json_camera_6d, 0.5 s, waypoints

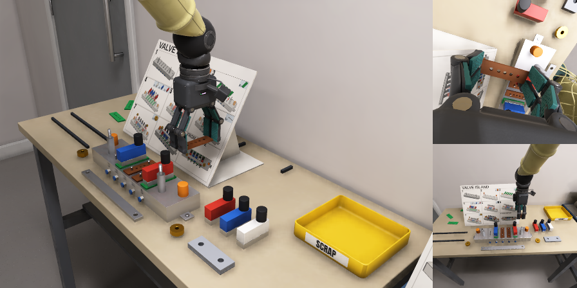R -47 -11 983, -1 89 45, -77 28 -58, 81. Camera 570, 0 -89 -45
{"arm": {"position": [-0.047, -0.011, 0.983], "rotation": [0.643, 0.351, -0.680, -0.765, 0.284, -0.578], "gripper": 0.081}}

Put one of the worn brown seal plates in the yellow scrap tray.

{"arm": {"position": [0.125, 0.042, 0.909], "rotation": [0.642, 0.347, -0.684, -0.767, 0.286, -0.575], "gripper": 0.071}}
